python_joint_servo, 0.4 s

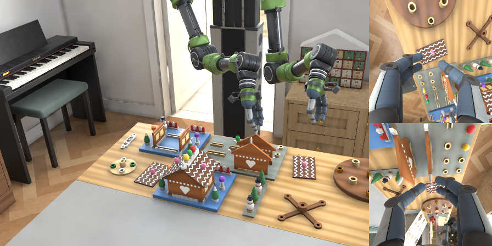R joints -51 33 76 -23 -73 -124, 516 280 180, 0 26 -97, -100 0 0, 19, tips 0 -18 145, 12 17 146, -12 18 146. L joints 45 5 121 36 -91 127, 449 490 204, 17 12 -98, 95 -29 12, 30, tips 0 24 145, 12 -23 146, -12 -24 147. Torso joints 655. Base. Camera 1863 635 951, -79 -39 -48, -41 91 -7
right.servo_j([-0.882, 0.575, 1.326, -0.396, -1.275, -2.172])
right.gripper.move(0.019)
right.move_thumb(0.000, -0.018, 0.145)
right.move_index(0.012, 0.017, 0.146)
right.move_middle(-0.012, 0.018, 0.146)
left.servo_j([0.780, 0.083, 2.111, 0.623, -1.587, 2.223])
left.gripper.move(0.030)
left.move_thumb(0.000, 0.024, 0.145)
left.move_index(0.012, -0.023, 0.146)
left.move_middle(-0.012, -0.024, 0.147)
torso.move(0.655)
base.move(0.000, 0.000, 0.000)

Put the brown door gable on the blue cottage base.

right.servo_j([-0.882, 0.549, 1.212, -0.421, -1.151, -2.106])
right.gripper.move(0.020)
right.move_thumb(0.000, -0.019, 0.145)
right.move_index(0.012, 0.018, 0.147)
left.move_index(0.012, -0.022, 0.146)
